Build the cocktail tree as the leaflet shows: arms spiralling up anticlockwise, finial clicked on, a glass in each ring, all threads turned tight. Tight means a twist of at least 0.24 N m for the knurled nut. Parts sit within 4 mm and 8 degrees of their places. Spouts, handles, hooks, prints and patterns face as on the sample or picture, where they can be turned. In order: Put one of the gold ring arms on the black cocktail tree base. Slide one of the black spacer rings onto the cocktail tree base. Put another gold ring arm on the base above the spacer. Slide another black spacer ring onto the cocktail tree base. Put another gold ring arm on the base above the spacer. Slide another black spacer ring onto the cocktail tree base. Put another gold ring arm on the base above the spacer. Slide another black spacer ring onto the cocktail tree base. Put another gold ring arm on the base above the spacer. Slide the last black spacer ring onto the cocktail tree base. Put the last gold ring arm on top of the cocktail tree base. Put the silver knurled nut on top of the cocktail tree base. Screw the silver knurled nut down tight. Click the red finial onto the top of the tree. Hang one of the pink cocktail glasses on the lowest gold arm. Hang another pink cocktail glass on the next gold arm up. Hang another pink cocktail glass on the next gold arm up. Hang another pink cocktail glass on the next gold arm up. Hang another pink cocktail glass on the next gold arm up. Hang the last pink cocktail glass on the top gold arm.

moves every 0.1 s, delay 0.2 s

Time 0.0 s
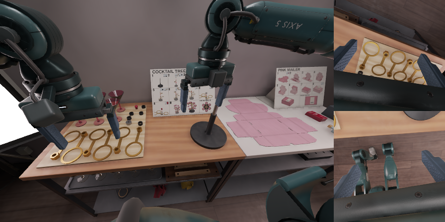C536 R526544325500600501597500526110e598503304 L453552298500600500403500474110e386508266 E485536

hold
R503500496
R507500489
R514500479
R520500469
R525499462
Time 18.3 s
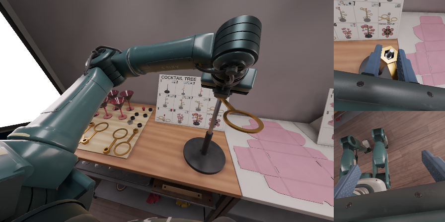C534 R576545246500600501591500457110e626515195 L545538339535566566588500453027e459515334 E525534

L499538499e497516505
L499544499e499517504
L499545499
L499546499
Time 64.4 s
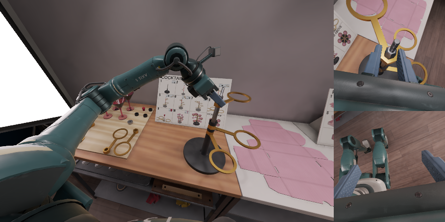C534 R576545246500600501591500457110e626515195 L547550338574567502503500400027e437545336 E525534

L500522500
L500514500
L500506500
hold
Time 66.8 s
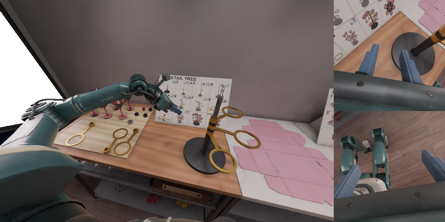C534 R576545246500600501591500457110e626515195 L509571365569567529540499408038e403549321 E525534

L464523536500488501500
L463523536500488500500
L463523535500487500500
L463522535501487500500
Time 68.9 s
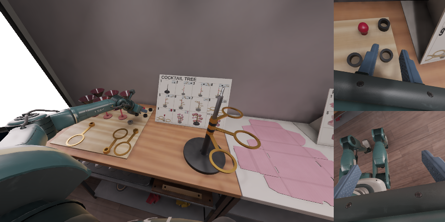C534 R576545246500600501591500458110e626515195 L460606413541567562583500445038e399555316 E525534

L503515504
L501513503
L501511502500500500462
L500506501
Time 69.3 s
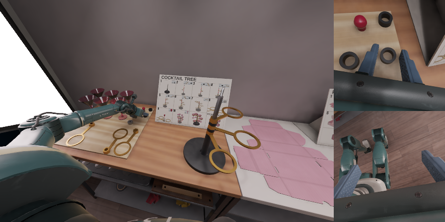C534 R576545246500600501591500457110e626515195 L461614415541567562584500445038e402559318 E525534

hold
hold
hold
hold
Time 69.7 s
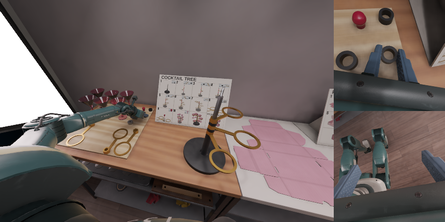C534 R576545246500600501591500457110e626515195 L461615415541567562584500445027e403560318 E525534

L500491500
L501481499500501500500
L507472495500506500500
L513468489500510500500
L521464482500513500500
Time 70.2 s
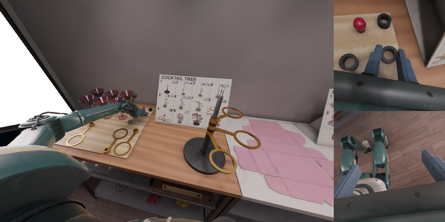C534 R576545246500600501591500457110e626515195 L462608414543567561582500442027e401557317 E525534

L527461478500515500500
L530461475500516500500
L530461474500515500500
L530461473500515500500
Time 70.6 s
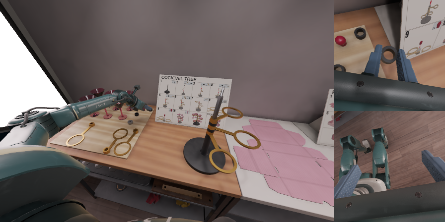C534 R576545246500600501591500457110e626515195 L473591405555567550567500426027e399552317 E525534

L530463473500515500500
L531464472500515500500
L531464471500515499500
L530464470500515499500
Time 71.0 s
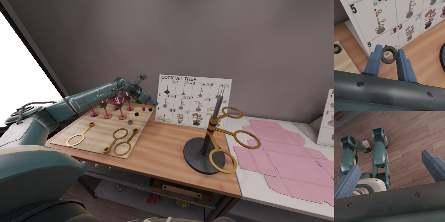C534 R576545246500600501591500457110e626515195 L488572391566567535546500411027e400549319 E525534

L530465470500515500500
L530466469500515500500e514490512
L531467468499514500500
L531467467499514500500
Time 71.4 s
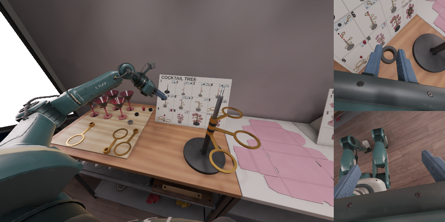C534 R576545246500600501591500457110e626515195 L500559379572567521528500404027e405546323 E525534

L530468467500514500500
L529469467500514500500
L530470466500514500500
L530469465500513500500
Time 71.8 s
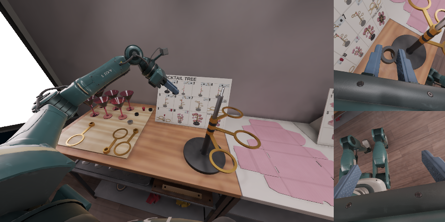C534 R576545246500600501591500457110e626515195 L515543362574567503504500400027e415542329 E525534

L529469465500513500500
L528470466500513499500
L526473469500512499500
L519479476500509500500
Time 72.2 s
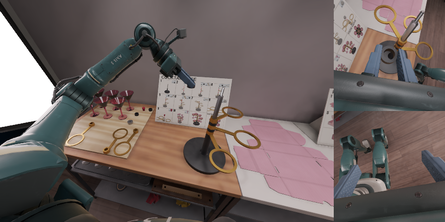C534 R576545246500600501591500457110e626515195 L527531349574567490486500401027e428536334 E525534

L513485483500506500500
L506493492
hold
hold
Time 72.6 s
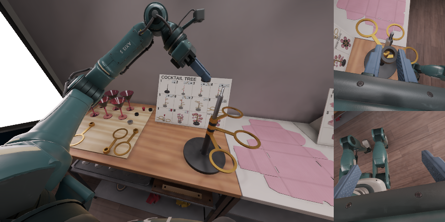C534 R576545246500600501591500457110e625515195 L533524341572567483477500403027e435532336 E525534

L509501498
L520502495
L529505493
L532508492
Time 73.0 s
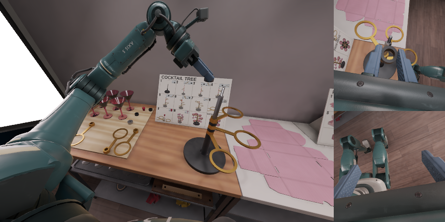C534 R576545246500600501591500457110e626515195 L537524340572567483477500403027e439532337 E525534

L522517495
L509525498
L501524500
L499519500
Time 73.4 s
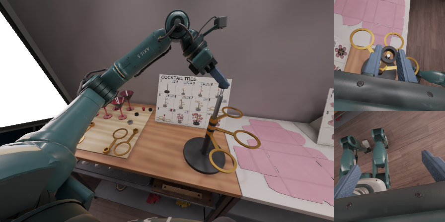C534 R576545246500600501591500457110e625515195 L547531338572567483477500403027e444535337 E525534

L500516500
L500517500
L500526500
L500536500499500500500
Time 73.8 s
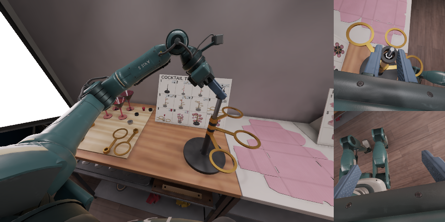C534 R576545246500600501591500457110e626515195 L546540338572567483477500403027e442539337 E525534

L500539500
L499536500e490515497
L500526500
L500516500
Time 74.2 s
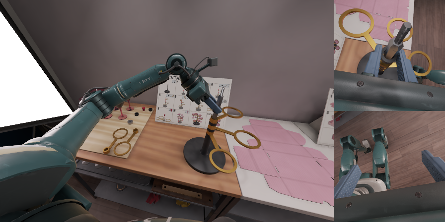C534 R576545246500600501591500457110e626515195 L546556337572567482477499403027e438547336 E525534

L500507500
hold
L500503500
hold
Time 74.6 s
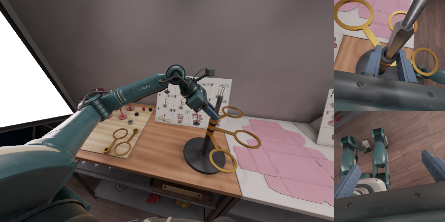C534 R576545246500600501591500457110e626515195 L547559338573566483477500403027e437549336 E525534

L500503500500500501510
L500502500
L500501500
hold
L499499500
L493494502
L486488503
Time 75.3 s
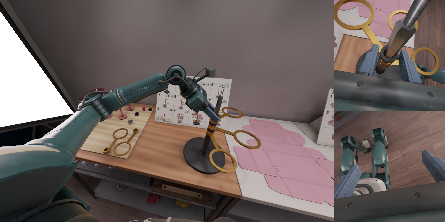C534 R576545246500600501591500457110e626515195 L546560337572567483477500403037e437549336 E525534

L475484505
L466485506
L456492506
L449500505
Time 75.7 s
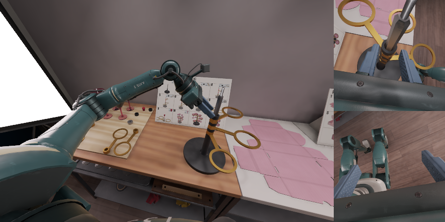C534 R576545246500600501591500457110e625515195 L538555339572567483477500403037e429547334 E525534

L446505505500500501500
L446507504
L447508503500500501500
L448510503
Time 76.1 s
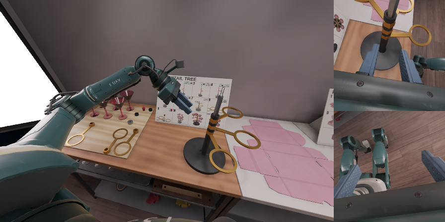C534 R576545246500600501591500457110e626515195 L515555341572567483477500403037e409548325 E525534

L448513503
L447516502500499501500
L449518501
L451520500
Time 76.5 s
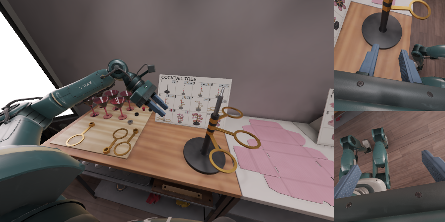C534 R576545246500600501591500457110e626515195 L489561343572568484478500402037e391544310 E525534

L451523500
L452525499
L452526499e486480470
L454527498e490484474
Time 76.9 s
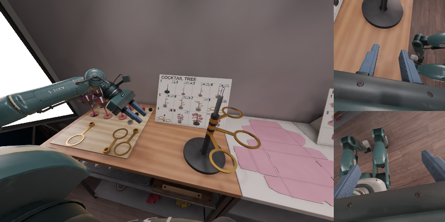C534 R576545246500600501591500457110e626515195 L470569343572568484479500402037e380534294 E525534

L454528498e493485478
L454529497500499500500e495489482
L454530497
L456529497
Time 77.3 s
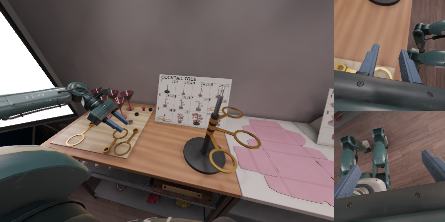C534 R576545246500600501591500457110e626514195 L449581342572568484479500402037e376528284 E525534

L458530497
L460528498500500500500
L469523499
L481516500500500500500
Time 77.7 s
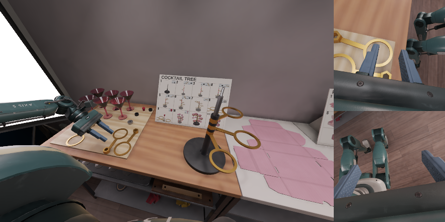C534 R576545246500600501591500457110e626515195 L427595340573567485480500402037e376527281 E525534

L491508499
hold
L500500500
hold
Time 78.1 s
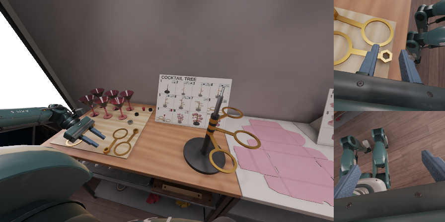C534 R576545246500600501591500457110e626515195 L422600340573567485480500402037e376528282 E525534

L500502500
L502509500
L505518499
L506523499
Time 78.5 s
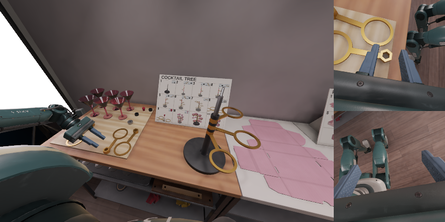C534 R576545246500600501591500457110e626515195 L423603340573567485480500402037e376528283 E525534

L506523499
L506521499
L504516499500500500463
L501509500
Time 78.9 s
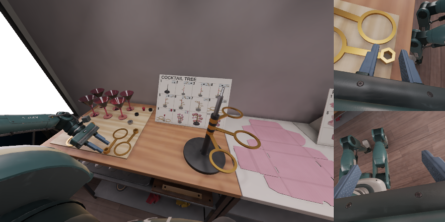C534 R576545246500600501591500457110e626515195 L425611339573567485480500402037e377531287 E525534

hold
hold
L501501500
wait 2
L500492500
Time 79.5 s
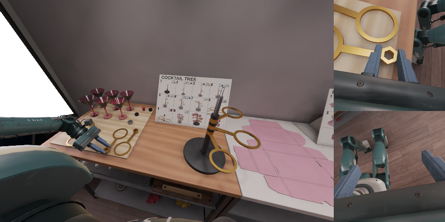C534 R576545246500600501591500457110e626515195 L425613339573567485480500402027e377532288 E525534

L501482500
L508473501501499500500
L517469502
L526466504500498500500
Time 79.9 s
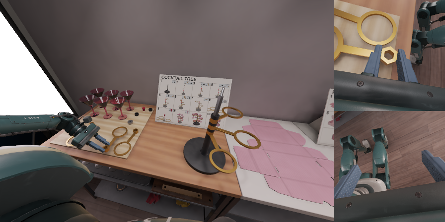C534 R576545246500600501591500457110e626515195 L427607339573567486481500402027e377530285 E525534

L534464505
L538464506500498499500
L539464506500498499500
L539466505500498499500
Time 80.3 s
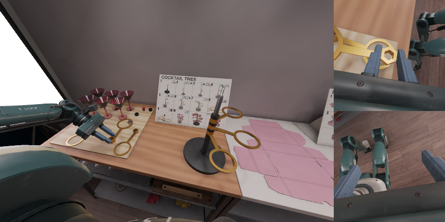C534 R576545246500600501591500457110e626515195 L441591342573567487483500401027e376527283 E525534

L539466504500498499500
L540466503500497499500
L540467502
L541467501501498500500
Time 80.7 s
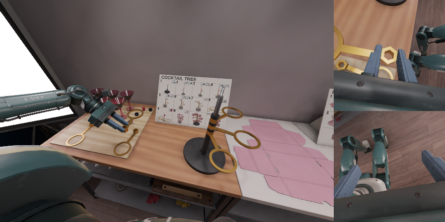C534 R576545246500600501591500457110e626515195 L458576343573567490487499401027e377530287 E525534

L541467501500497500500
L541468500500497499500
L541469498500498499500
L542469497500498499500
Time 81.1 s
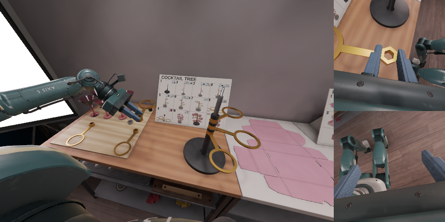C534 R576545246500600501591500457110e626515195 L477562344574567493490500400027e382537298 E525534

L542469496500497499500e527512536
L542469496500497500500e530507536
L542470495500497500500
L542470495500497499500
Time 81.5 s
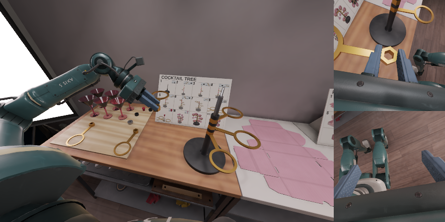C534 R576545246500600501591500457110e626515195 L495548342574567495494500400027e394543314 E525534

L542470494500497499500
L542471494500497500500
L542470495500497500500
L541471495500497499500
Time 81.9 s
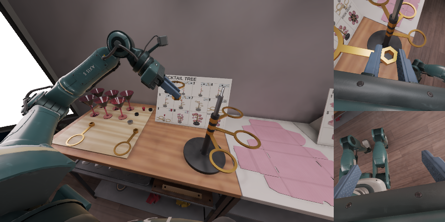C534 R576545246500600501591500457110e626515195 L517533340574567499499500400027e413540328 E525534

L537474495
L529480496500498500500
L519486498
L509493499
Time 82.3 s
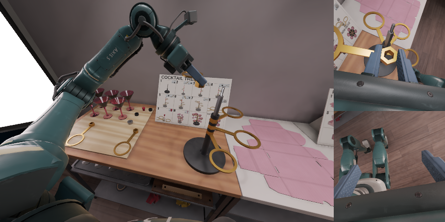C534 R576545246500600501591500457110e625515195 L530524338574567501502499400027e430533335 E525534

L502498500501500499500
hold
hold
L509501500
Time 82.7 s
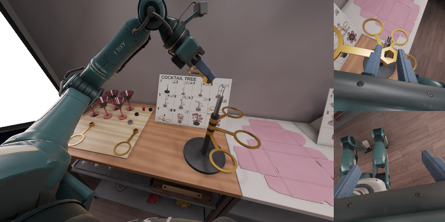C534 R576545246500600501591500457110e626515195 L533522338574567502503500400027e433531335 E525534

L519502501
L529503501
L533506501500499499500
L523515500
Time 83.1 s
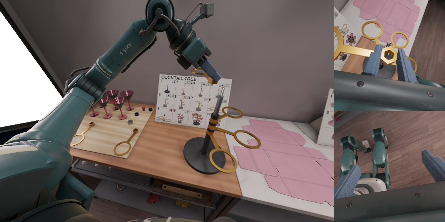C534 R576545246500600501591500457110e626515195 L540523338574567502502500400027e439531336 E525534

L509524500
L501523501
L500519500
L500515499
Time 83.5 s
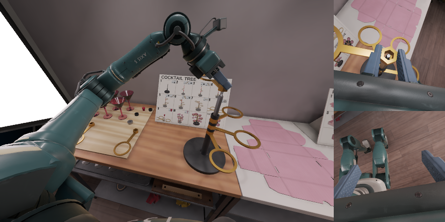C534 R576545246500600501591500457110e626515195 L547532338575566502503500400027e442535337 E525534

L500515500
L499522500
L500530500
L500533501
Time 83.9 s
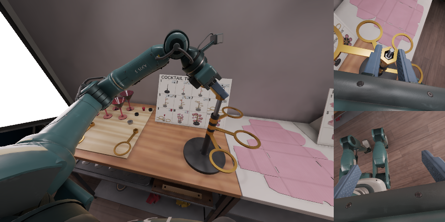C534 R576545246500600501591500457110e626515195 L547540338575566502503500400027e440539337 E525534

L499531500e491514498
L499524500e494508498
L500515500
L499506500
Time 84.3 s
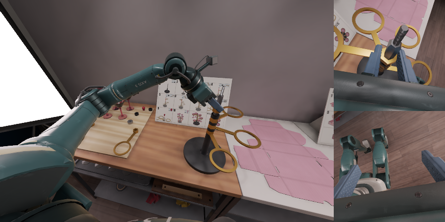C534 R576544246500600501591500458110e625514195 L547553338575566502503500400027e436545336 E525534

hold
hold
hold
L499501501499500501511
hold
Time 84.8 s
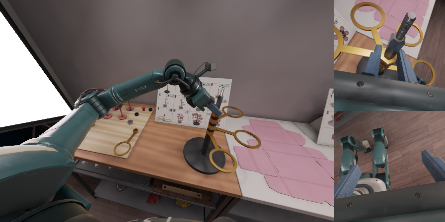C534 R576545246500600501591500457110e625515195 L547554338575566502503500400027e436546336 E525534

L500501500500500500500
L500499500
L494494500
L486488500
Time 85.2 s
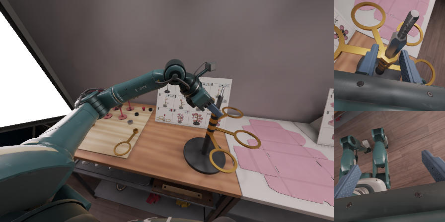C534 R576545246500600501591500457110e626515195 L546555338575567502503499400038e436546336 E525534

L478485504500497500500
L472486509500494500500
L466493520500491500500
L462502531500488501500
